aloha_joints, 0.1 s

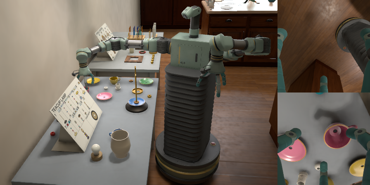R joints 91 81 -98 59 -117 101 -95, 371 -708 833, 0 1 -100, -76 -65 0, 95, tips 0 -56 147, 48 28 147, -48 28 147. L joints 122 42 -102 89 -110 123 -86, 503 257 1071, 0 0 -100, 0 -100 0, 142, tips 0 82 147, 71 -41 147, -71 -41 147. Torso joints 279. Base. Camera 1780 495 1704, -78 -42 -47, -46 89 -3
[2.123, 0.729, -1.787, 1.553, -1.916, 2.155, -1.507, 1.00, 0.000, 0.082, 0.147, 0.071, -0.041, 0.147, -0.071, -0.041, 0.147, 1.580, 1.419, -1.707, 1.024, -2.045, 1.767, -1.658, 0.67, 0.000, -0.056, 0.147, 0.048, 0.028, 0.147, -0.048, 0.028, 0.147, 0.279, 0.000, 0.000, 0.000]

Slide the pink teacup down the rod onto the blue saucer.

[2.124, 0.729, -1.787, 1.553, -1.916, 2.156, -1.507, 1.00, 0.000, 0.082, 0.147, 0.071, -0.041, 0.147, -0.071, -0.041, 0.147, 1.546, 1.384, -1.708, 0.919, -2.009, 1.727, -1.703, 0.68, 0.000, -0.056, 0.147, 0.049, 0.028, 0.147, -0.048, 0.028, 0.147, 0.279, 0.000, 0.000, 0.000]
